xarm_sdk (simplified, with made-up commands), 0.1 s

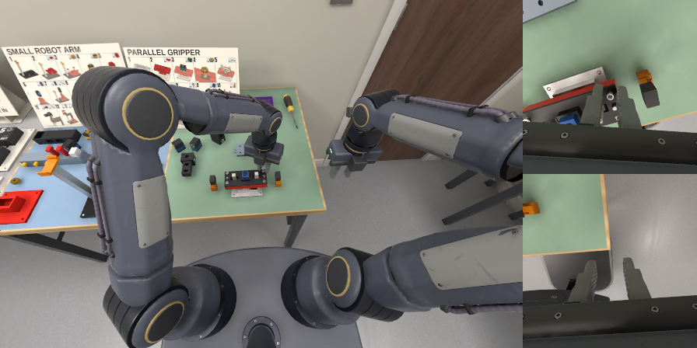R 337 -249 172, 0 0 -100, 0 -100 0, 32. L 431 -41 81, 0 0 -100, -41 -91 0, 16. Base. Head -4 58. Camera 41 -6 670, 53 -4 -85, -7 -100 0
right.set_servo_cartesian([337.0, -248.7, 172.1, 179.8, -0.2, 0.2])
right.set_gripper_position(245)
left.set_servo_cartesian([430.9, -41.3, 80.6, 180.0, -0.1, -24.0])
left.set_gripper_position(126)
base.move(0.0, 0.0, 0.0)
head.move(-4.1, 58.1)

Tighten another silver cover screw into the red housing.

right.set_servo_cartesian([337.1, -248.7, 172.1, 179.8, -0.2, 0.2])
left.set_servo_cartesian([430.9, -38.9, 79.9, 180.0, -0.1, 5.5])
base.move(0.0, -0.1, 0.0)
